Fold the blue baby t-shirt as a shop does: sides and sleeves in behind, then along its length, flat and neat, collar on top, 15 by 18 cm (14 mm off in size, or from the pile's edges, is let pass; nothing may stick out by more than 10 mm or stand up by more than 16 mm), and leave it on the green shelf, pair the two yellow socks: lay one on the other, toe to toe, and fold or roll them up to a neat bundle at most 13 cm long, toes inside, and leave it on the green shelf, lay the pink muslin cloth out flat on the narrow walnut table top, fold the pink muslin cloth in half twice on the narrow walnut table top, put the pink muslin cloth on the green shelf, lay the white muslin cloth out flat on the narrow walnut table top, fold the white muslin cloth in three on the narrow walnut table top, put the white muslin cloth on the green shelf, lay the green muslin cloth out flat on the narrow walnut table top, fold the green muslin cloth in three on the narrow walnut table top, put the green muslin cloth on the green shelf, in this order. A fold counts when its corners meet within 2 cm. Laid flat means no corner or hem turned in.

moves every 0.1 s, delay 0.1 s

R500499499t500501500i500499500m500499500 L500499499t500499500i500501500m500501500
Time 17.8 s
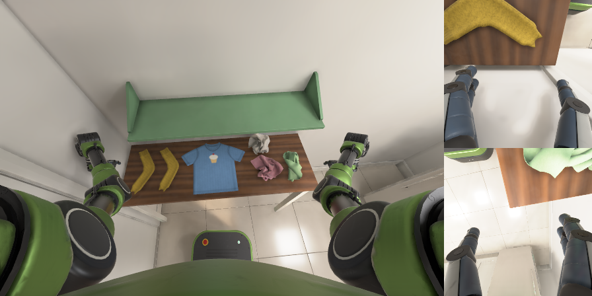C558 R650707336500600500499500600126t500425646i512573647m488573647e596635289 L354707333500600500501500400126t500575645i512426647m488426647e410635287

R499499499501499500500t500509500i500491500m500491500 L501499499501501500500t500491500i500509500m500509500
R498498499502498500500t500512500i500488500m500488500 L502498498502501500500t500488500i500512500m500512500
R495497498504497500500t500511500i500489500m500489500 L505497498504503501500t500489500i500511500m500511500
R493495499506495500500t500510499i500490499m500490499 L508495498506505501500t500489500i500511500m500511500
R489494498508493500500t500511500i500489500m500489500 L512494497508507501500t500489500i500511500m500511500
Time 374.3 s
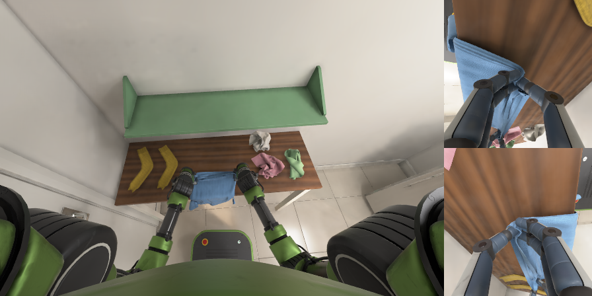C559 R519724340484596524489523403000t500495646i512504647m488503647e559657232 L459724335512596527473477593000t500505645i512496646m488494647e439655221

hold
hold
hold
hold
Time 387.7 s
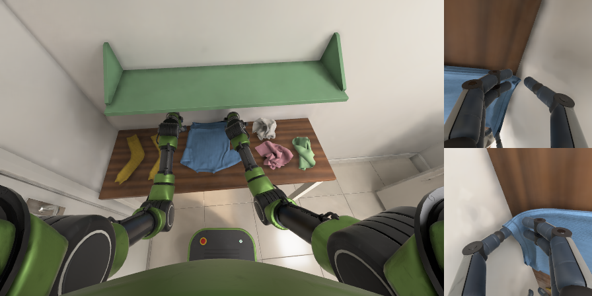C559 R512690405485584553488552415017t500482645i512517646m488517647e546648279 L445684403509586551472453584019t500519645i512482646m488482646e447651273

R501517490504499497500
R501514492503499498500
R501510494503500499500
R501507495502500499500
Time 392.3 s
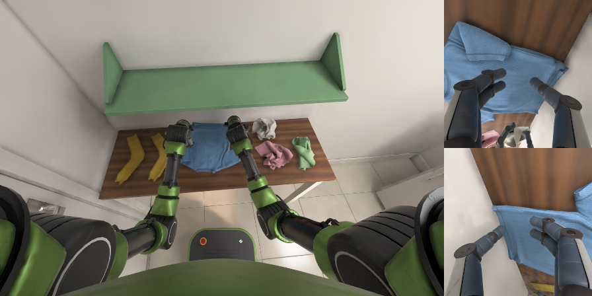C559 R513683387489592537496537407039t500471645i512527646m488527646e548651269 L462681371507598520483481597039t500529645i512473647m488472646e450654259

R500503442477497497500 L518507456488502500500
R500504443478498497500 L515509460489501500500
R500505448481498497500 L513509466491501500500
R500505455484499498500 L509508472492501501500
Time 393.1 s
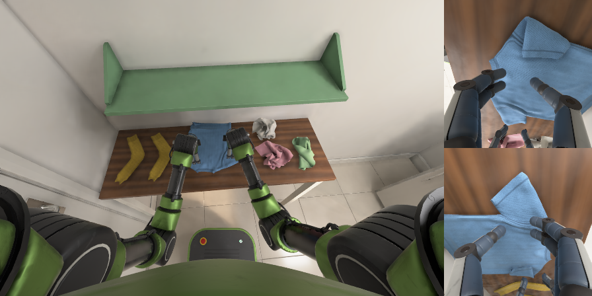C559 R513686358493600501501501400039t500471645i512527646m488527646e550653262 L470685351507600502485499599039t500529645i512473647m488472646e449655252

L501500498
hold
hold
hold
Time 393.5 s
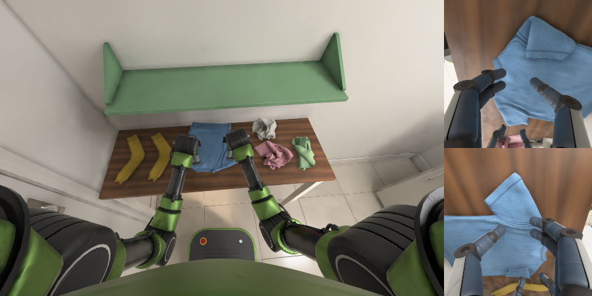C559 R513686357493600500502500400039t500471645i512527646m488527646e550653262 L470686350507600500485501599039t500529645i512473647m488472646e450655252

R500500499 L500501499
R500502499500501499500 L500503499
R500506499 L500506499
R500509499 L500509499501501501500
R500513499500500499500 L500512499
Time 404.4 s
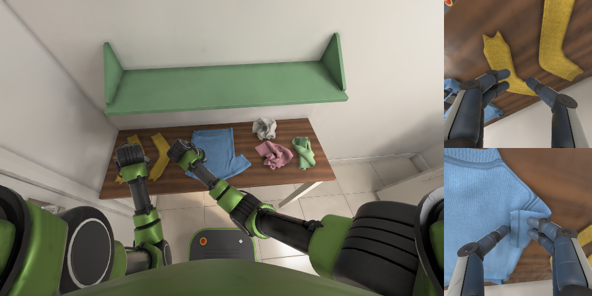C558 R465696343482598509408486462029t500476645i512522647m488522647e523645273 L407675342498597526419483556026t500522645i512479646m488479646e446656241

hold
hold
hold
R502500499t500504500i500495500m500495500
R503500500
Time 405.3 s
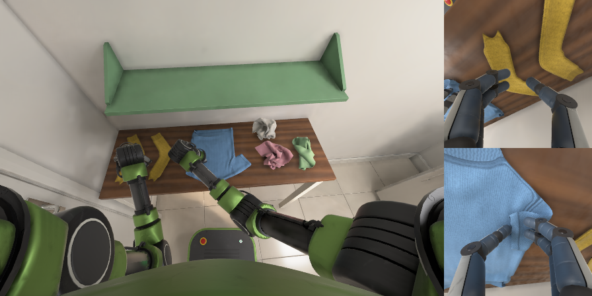C558 R466697343482598509408486462014t500483645i512515647m488514647e524645273 L407675342498597526419483556026t500522645i512479646m488479646e446656241

R506500501t500504501i500494500m500494500
R505500501t500505500i500494500m500494500
R506500501t500506500i500494500m500494500
R505500501t500506500i500494500m500494500
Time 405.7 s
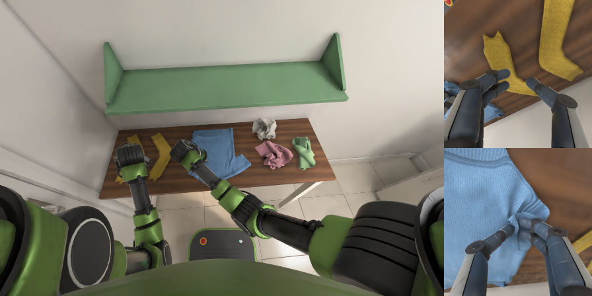C558 R467697344482598509408486462005t500487646i512510647m488509647e524646273 L407675342498597526419483556026t500522645i512479646m488479646e446656241

Rt500506500i500494500m500494500
Rt500506499i500493499m500493499
Rt500507499i500492499
Rt500505499 L501499499
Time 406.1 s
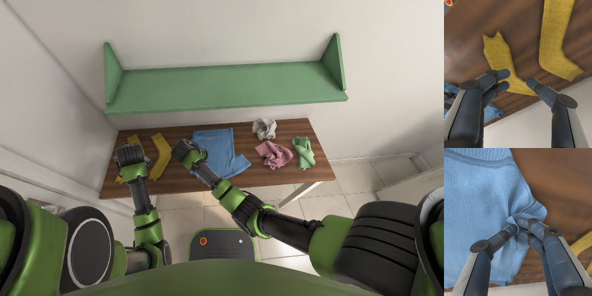C558 R470698346481598509409486461000t500491647i512506648m488505648e528647276 L409676343498597526418483555026t500522645i512479646m488479646e450657243

Rt500510495i500490495m500491495
Rt500519490i500483492m500483492
Rt500526485i500478488m500478488
Rt500525486
Rm500479489
hold
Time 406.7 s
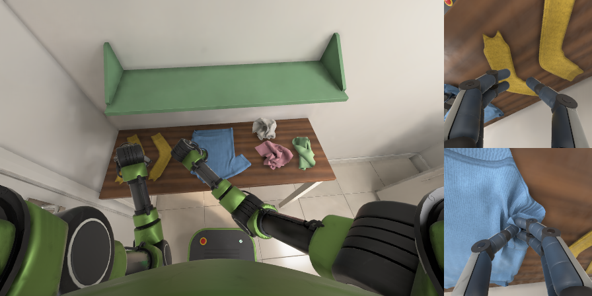C558 R470698346482598509409486461000t500493646i512504647m488503647e528647276 L409676343498597526418483555026t500522645i512479646m488479646e450657243

hold
R502499499
R502497499
R503494499
R503491499
R504488499
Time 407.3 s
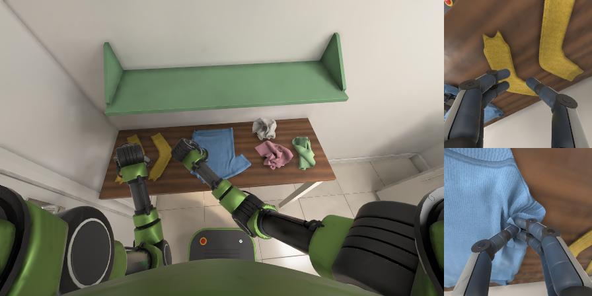C558 R469696344482598509408486462000t500493646i512504647m488503647e525646273 L407675342498597526419484556026t500522645i512479646m488479646e446656241

R504488499
R504489500
R503492500
R502495499
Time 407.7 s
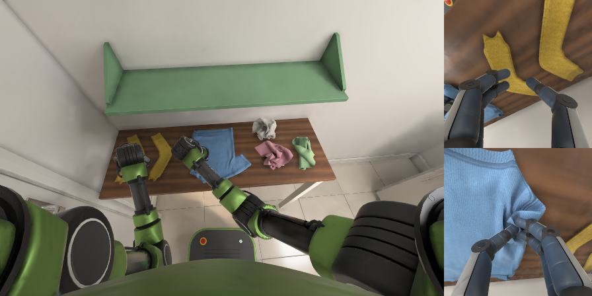C558 R470693344482598509408486462000t500493646i512504647m488503647e525646273 L407675342498597526419483556026t500522645i512479646m488479646e446656241

R501497499
hold
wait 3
R500498499
R499497499
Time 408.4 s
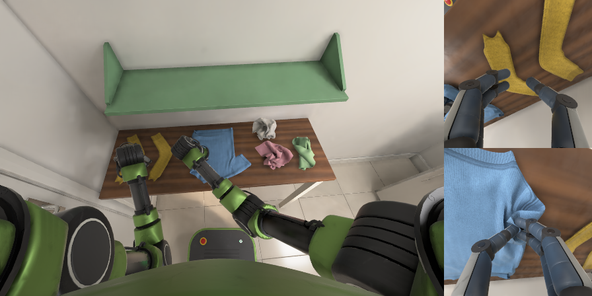C558 R470692344482598509408486462000t500493646i512504647m488503647e525646273 L407675342498597526419483556026t500522645i512479646m488479646e446656241

R497494498
R496493498
R493491497
R491490497
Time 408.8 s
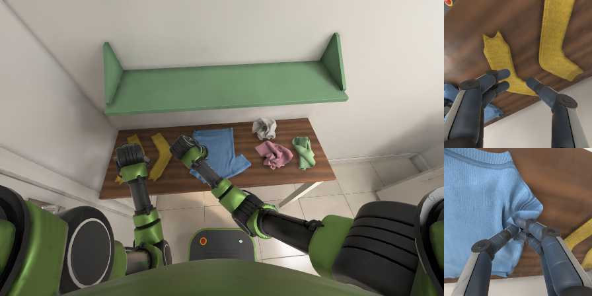C558 R468690344482598509408486462000t500493646i512504647m488503647e524646273 L407675342498597526419483556026t500522645i512479646m488479646e446656241

R489489496501500500500
R488489496502499500500
R487489496503499500500
R486490497503498500500
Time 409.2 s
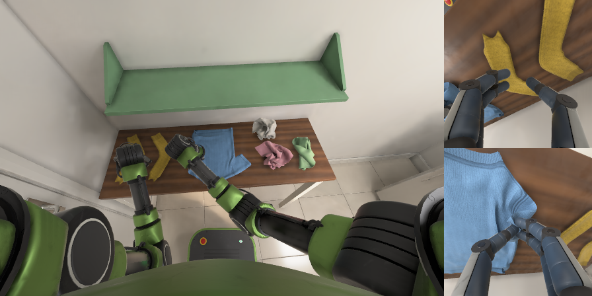C558 R464687343482598510409487461000t500493646i512504647m488503647e522645274 L407675342498597526419483556026t500522645i512479646m488479646e446656241

R487492497503498500500
R489495497503498500500
R492496497
R495497498
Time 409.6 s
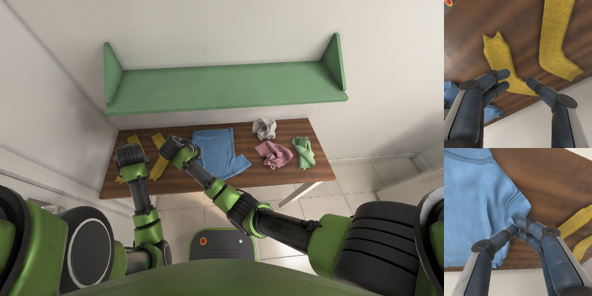C558 R460685343482597513409489459000t500493646i512504647m488503647e520644273 L407675342498597526419483556026t500522645i512479646m488479646e446656241

R498498499501500501500
hold
R500499499
hold
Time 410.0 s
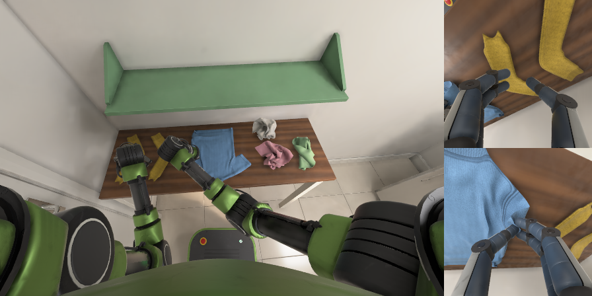C558 R459685342481597514410488459000t500493646i512504647m488503647e520644273 L407675342498597526419483556026t500522645i512479646m488479646e446656241

hold
R501497499501500500500
R500495499502499501500
R500492498504499501500
R500489497505498502500
R500485496507498503500
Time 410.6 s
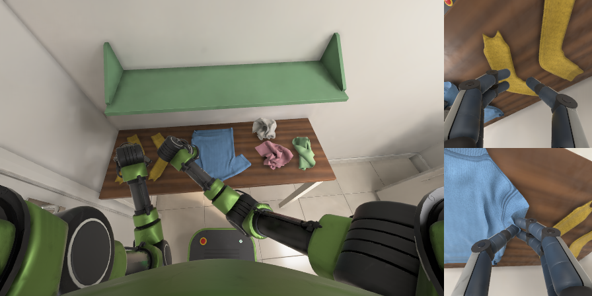C558 R459683342480597516410489458000t500493646i512504647m488503647e520644272 L407675342498597526419484556026t500522645i512479646m488479646e446656241

R500481496509497504500
R501477496510497505500
R502475496511497506500
R503475496511497506500
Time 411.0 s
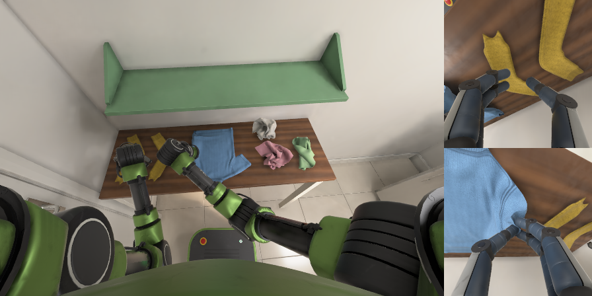C558 R459678342476594524412489454000t500493646i512504647m488503647e523647269 L407675342498597526419484556026t500522645i512479646m488479646e446656241

R505476497511498506500
R506480497509498505500
R506483497507499504500
R505487498506499503500
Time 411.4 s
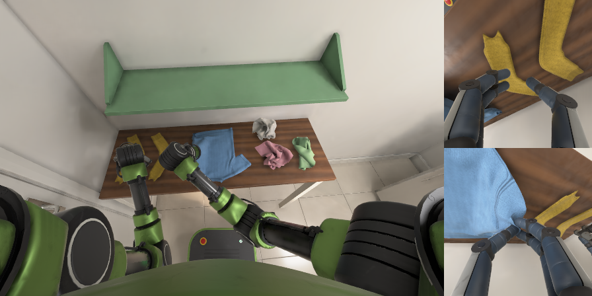C558 R462672343469589533414489450000t500493646i512504647m488503647e530650268 L409676343498597526418484555026t500522645i512479646m488479646e450657243

R504491498
hold
R502497499
R501498499501500501500
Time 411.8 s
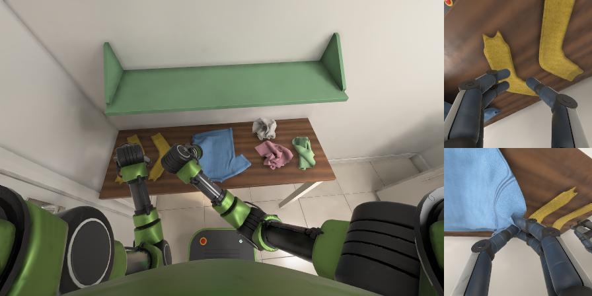C558 R463669343467587537415489449000t500493646i512504647m488503647e532651266 L409676343498597526418483555026t500522645i512479646m488479646e450657243

hold
R501499499
hold
hold
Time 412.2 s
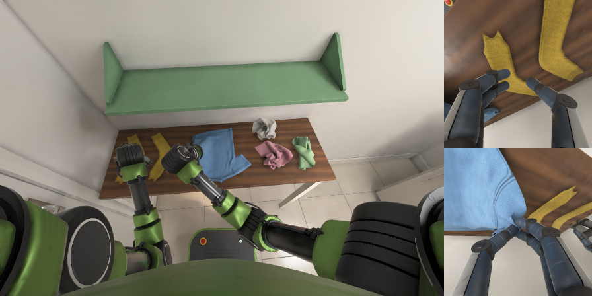C558 R461668341467586538414489450000t500493646i512504647m488503647e529650264 L407675342498597526419483556026t500522645i512479646m488479646e446656241

hold
R503500499
R505501499500499500500
R509503500500499501500
R512505500
R516507501500498502500
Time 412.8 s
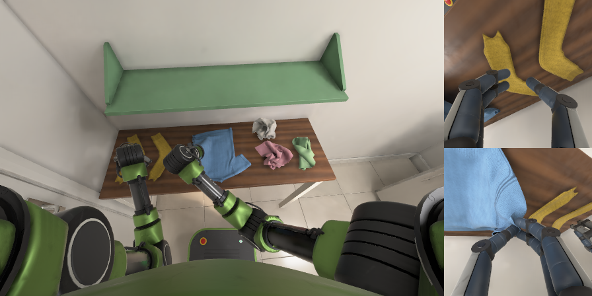C558 R463669341466586537415488449000t500493646i512504647m488503647e531651263 L407675342498597526419484556026t500522645i512479646m488479646e446656241

R519509502501498503500
R523512503501497503500
R525514503501497504500
R526516504500497504500
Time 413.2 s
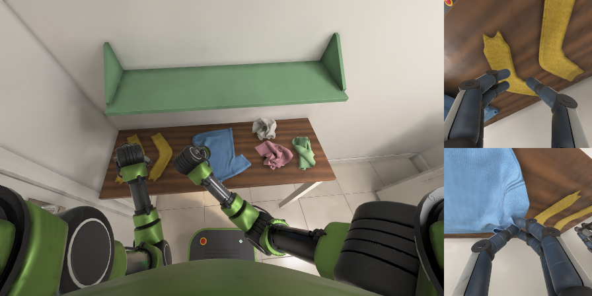C558 R469672342462585537417486447000t500493646i512504647m488503647e537653260 L407675342498597526419484556026t500522645i512479646m488479646e446656241

R525517504500496505500
R525518505500496505500
R524519505500496505500
R524519505500496505500
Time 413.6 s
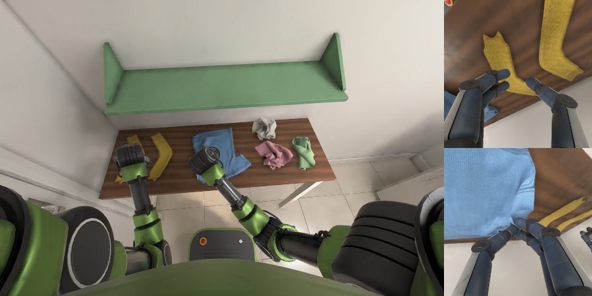C558 R479679346456583534420481443000t500493646i512504647m488503647e547656258 L409676343498597526418483555026t500522645i512479646m488479646e450657243

R524519505499496506500
R523518504499496506500
R521516504498496506500
R517514503498497505500
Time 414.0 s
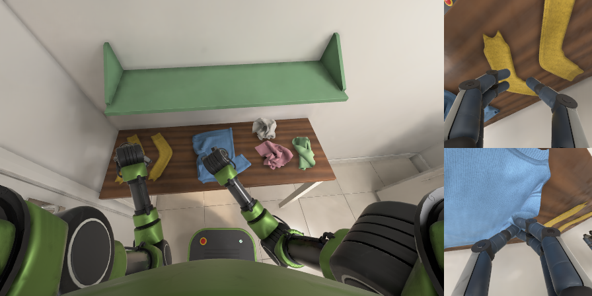C558 R486685348449581531424476439000t500494646i512504647m488503647e553657254 L409676343498597526418483555026t500522645i512479646m488479646e450657243

R514512503499498504500
R511509502499498503500
R508506501
hold
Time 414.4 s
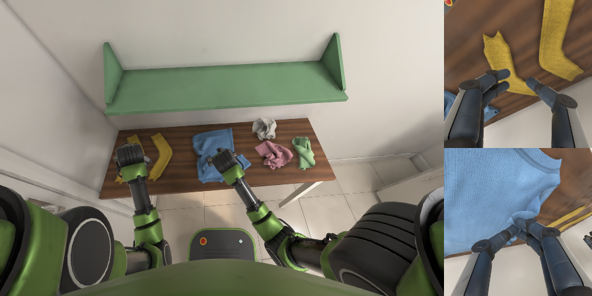C559 R486689341446579529426472439000t500494646i512504647m488503647e551658244 L406677336498597526419483556026t500522645i512479646m488479646e445658236

R503501499
hold
hold
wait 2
L503500502500499500500
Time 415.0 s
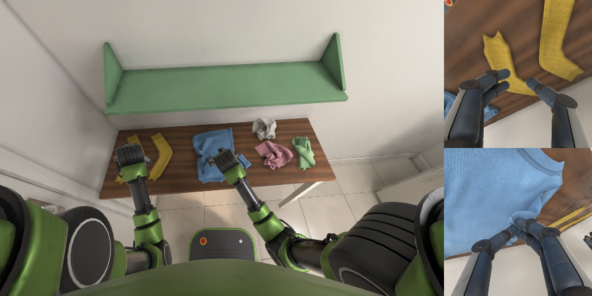C559 R487690341446579528426472439000t500494646i512504647m488503647e551658244 L406677336498597526419483556026t500522645i512479646m488479646e445658236

L506501505500498500500
L510502511499496499500
L515504516499495499500
L520506522499493498500
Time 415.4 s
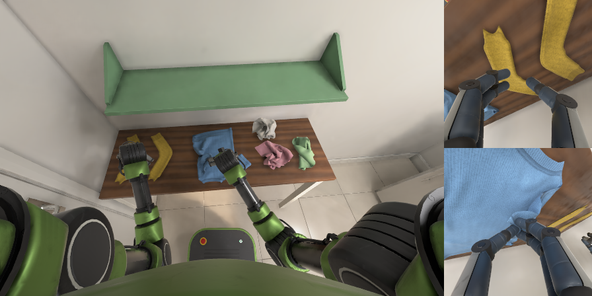C559 R487690341446579528426472439000t500494646i512504647m488503647e551658244 L408678339498597525417484553026t500522645i512479646m488479646e444658238

L525507527499491498500
L530508532498489497500
L534509537498487497500
L537510539497487497500
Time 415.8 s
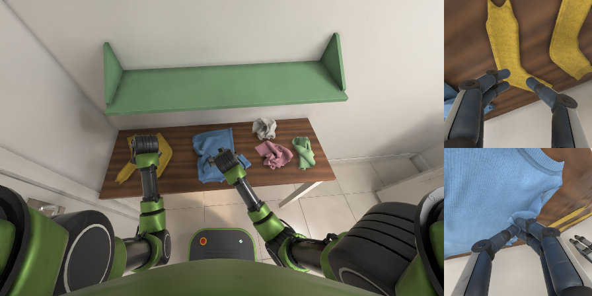C559 R487690341446579528426472439000t500494646i512504647m488503647e551658244 L417681349498597523411488544026t500522645i512479646m488479646e443658248

L539511539497487497500
L539511539496488497500
L539510538495488497500
L540510538495489498500
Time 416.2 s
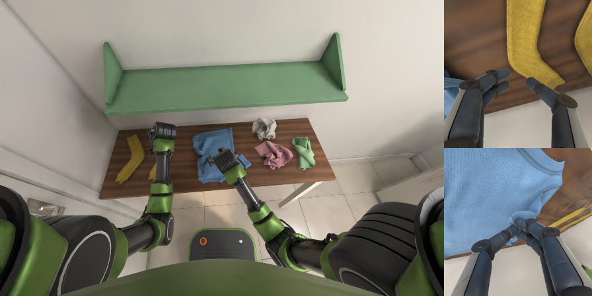C559 R490687346446579528426472438000t500494646i512504647m488503647e554655249 L432682367498598519405492531026t500522645i512479646m488479646e448653268

L540510538495490498500
L540511538494490498500
L540511537494490498500
L538510535495491498500
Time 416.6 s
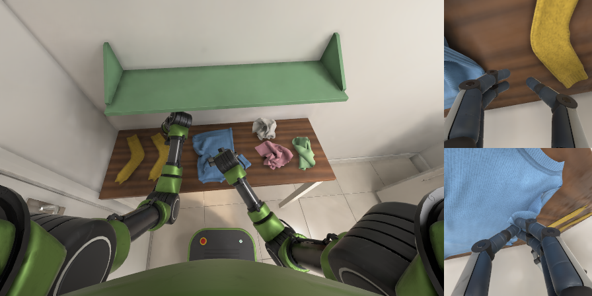C559 R490687346446579528426472438000t500494646i512504647m488503647e554655249 L446686380498599511402496519026t500522645i512479646m488479646e453646284

L536509531495492498500
L530507526496493498500
L525506521497494499500
L519504515498495499500
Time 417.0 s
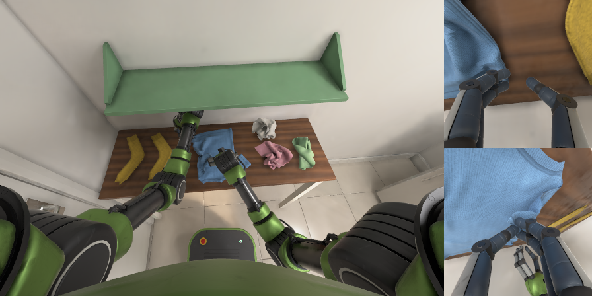C559 R490687346446579528426472438000t500494646i512504647m488503647e554655249 L455689388499600507401498512026t500522645i512479646m488479646e457639297

L514503511
L508501506499498499500
hold
hold
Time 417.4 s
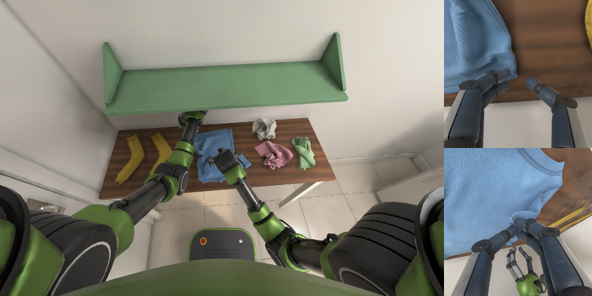C559 R490687346446579528426472438000t500494646i512504647m488503647e554655249 L458690391500600505400499509026t500522645i512479646m488479646e459635301

hold
L500499499
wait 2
L500501499
L501502498501499500500
L501505497501498500500
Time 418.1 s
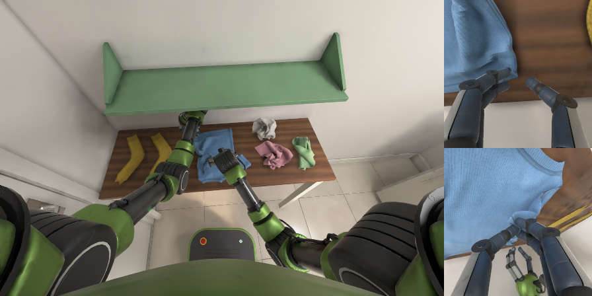C559 R490687346446579528426472438000t500494646i512504647m488503647e554655249 L458690391500600505400499509026t500522645i512479646m488479646e459635301

L502508496501497500500
L502511495501496500500
L503513495501495500500
L503513495501495500500
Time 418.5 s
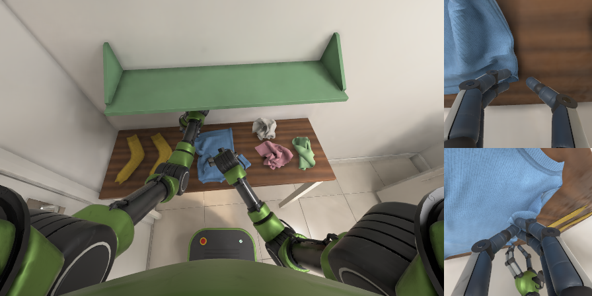C559 R490687346446579528426472438000t500494646i512504647m488503647e554655249 L459693390500600506400499505026t500522645i512479646m488479646e459636301

L502512495501496500500
L502509496501497500500
L501506497
L501503498
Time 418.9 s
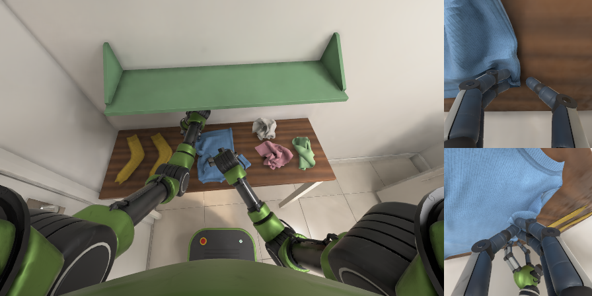C559 R490687346446579528426472438000t500494646i512504647m488503647e554655249 L460697389499600507400499501026t500522645i512479646m488479646e460636300

L500501498500499500500
hold
hold
hold
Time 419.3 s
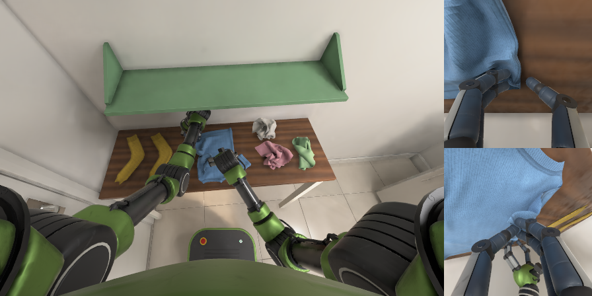C559 R490687346446579528426472438000t500494646i512504647m488503647e554655249 L460697389499600507400499500026t500522645i512479646m488479646e460636300

L502499499t500496500i500504500m500505500
L503499499
L504499499t500496500i500505500
L504499499t500496500i500505500m500505500
L504499499t500496500i500505500m500505500
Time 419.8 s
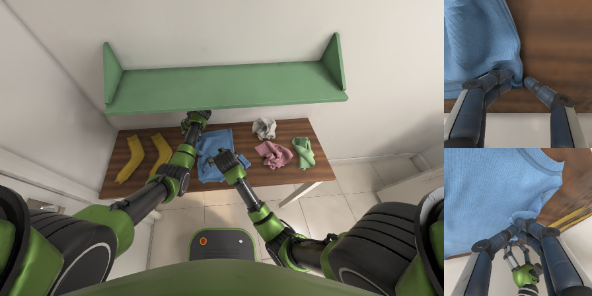C559 R490687346446579528426472438000t500494646i512504647m488503647e554655249 L461697389499600507400499500017t500518645i512484646m488484646e460636300

L504500499t500496500i500505500m500505500
L504500499t500496500i500505500m500505500
L504499499t500496500i500505500m500505500
L504499499t500496500i500505500m500505500
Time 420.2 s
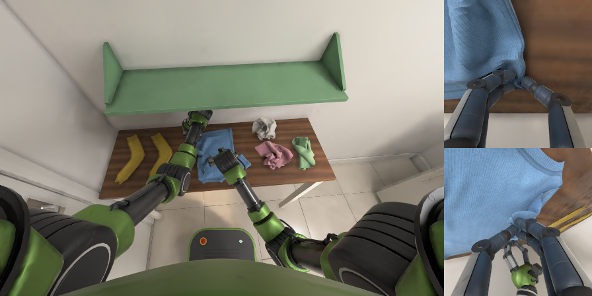C559 R490687346446579528426472438000t500494646i512504647m488503647e554655249 L462697389499600507400499500007t500513645i512489647m488489647e461635300

L503499499t500496500i500505500m500505500
Lt500496500i500505500m500505500
Lt500495500i500505500m500505500
Lt500495500i500505500m500505500
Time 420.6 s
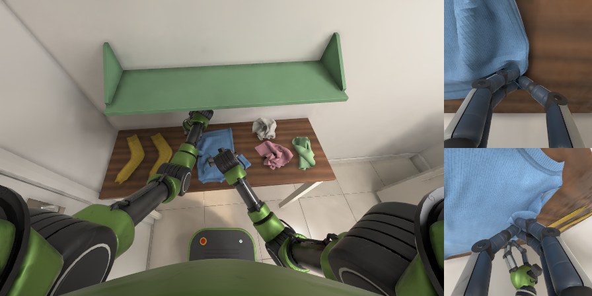C559 R490687346446579528426472438000t500494646i512504647m488503647e554655249 L463697389499600507400499500000t500509646i512494647m488494647e461635300

Lt500495500i500506500m500506500
Lt500494499
Lt500494498i500505498m500506498
L500500499t500485493i500512494m500513494
Lt500477487i500519490m500520489
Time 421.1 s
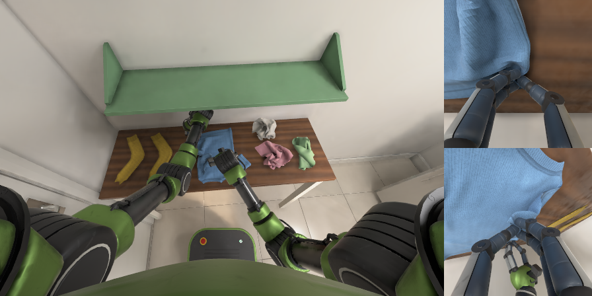C559 R490687346446579528426472438000t500494646i512504647m488503647e554655249 L463697389499600507400499500000t500508647i512496648m488496648e461635301

Lt500474485i500521489m500521488
hold
Lt500476486
hold
L500499500501500500500
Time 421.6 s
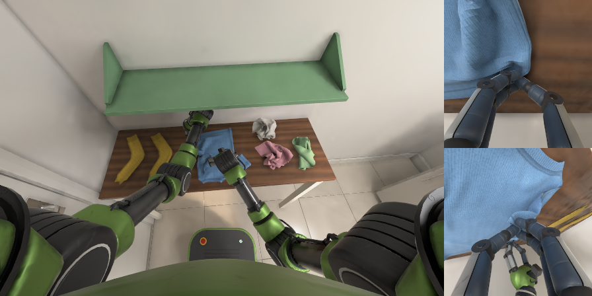C559 R490687346446579528426472438000t500494646i512504647m488503647e554655249 L463697389499600507400499500000t500504645i512498647m488498647e461635301

L499497501
L498496502502499500500
L497494504504498500500
L496493506505498500500
L496493508506497499500
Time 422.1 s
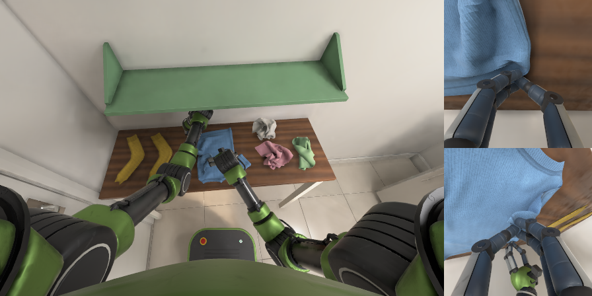C559 R490687346446579528426472438000t500494646i512504647m488503647e554655249 L462696390499599510400499499000t500504645i512498647m488498647e461636300

L496493510506497499500
L496493511506496498500
L496494511505497497500
L497495510505497497500
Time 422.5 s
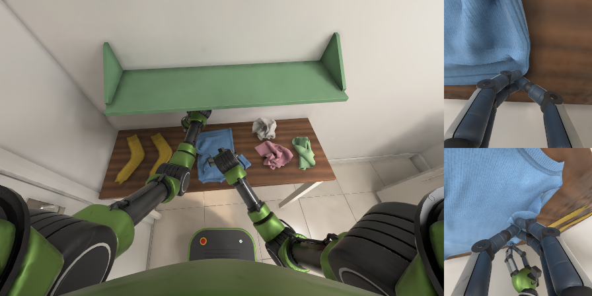C559 R490687346446579528426472438000t500494646i512504647m488503647e554655249 L461694394501599517400502495000t500504645i512498647m488498647e460635301

L498496509504498497500
L499497507504498497500
L499498505
L499499503
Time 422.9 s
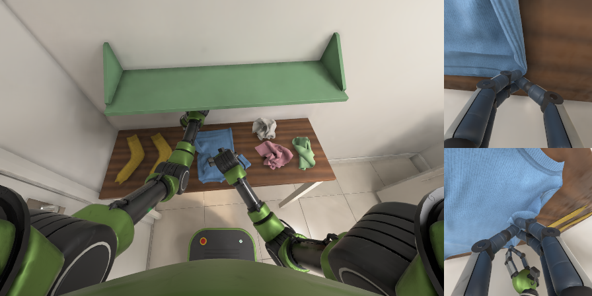C559 R490687346446579528426472438000t500494646i512504647m488503647e554655249 L460693397503598520400505493000t500504645i512498647m488498647e459635301

hold
hold
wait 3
L501498499
R501500499499500501500 L502497500501500499500
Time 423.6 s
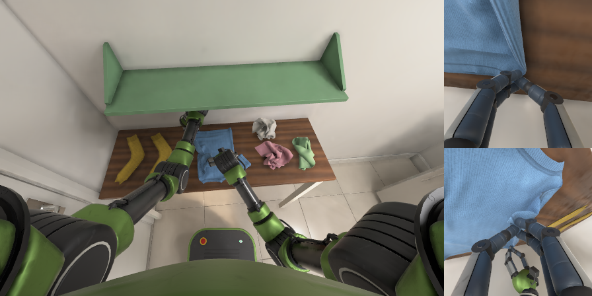C559 R490687346446579528426472438000t500494646i512504647m488503647e554655249 L460693397504598521400505493000t500504645i512498647m488498647e459635302

R501500500 L503495501
R502500500 L505493501501500498500
R503500500499499501500 L507492502501500497500
R504501500 L509492503502500496500
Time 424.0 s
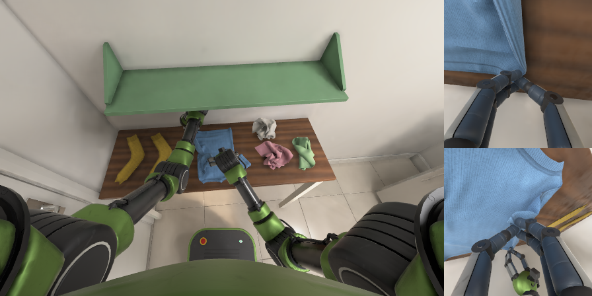C559 R490687346445579527427470439000t500494646i512504647m488503647e554655249 L461692398505597522400507493000t500504645i512498647m488498647e459635302

R505501501499499501500 L512494503502500496500
R506502501499499502500 L514496503501500496500
R507502501498498502500 L516498503501500496500
R507503501498498502500 L517499503500500496500
